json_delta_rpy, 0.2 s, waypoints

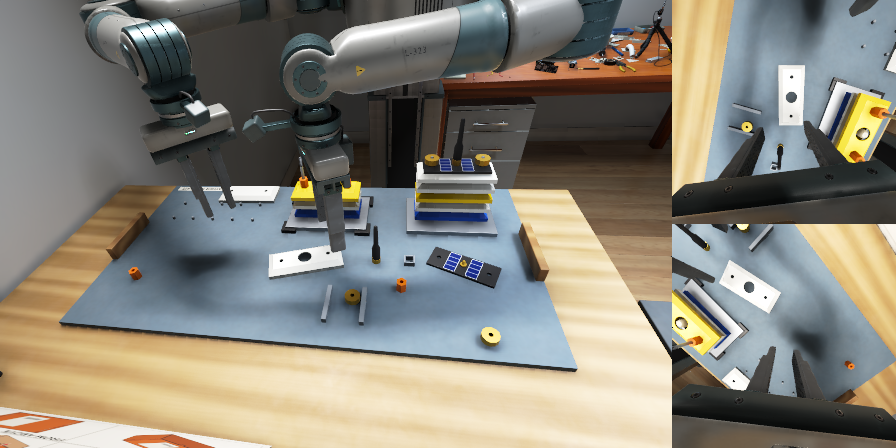R 586 -337 983, -1 1 -100, 64 -77 -1, 31. L 614 -126 959, 0 0 -100, -90 -43 0, 73. Base. Camera 1049 -15 1344, -75 -17 -64, -15 98 -9

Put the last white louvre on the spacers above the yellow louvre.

{"right": {"position": {"x": 32.0, "y": -61.9, "z": -23.4}, "rotation": {"roll": -0.5, "pitch": -0.3, "yaw": 2.5}}, "left": {"position": {"x": -0.1, "y": -30.5, "z": -21.2}, "rotation": {"roll": -0.5, "pitch": -0.3, "yaw": -4.5}}}
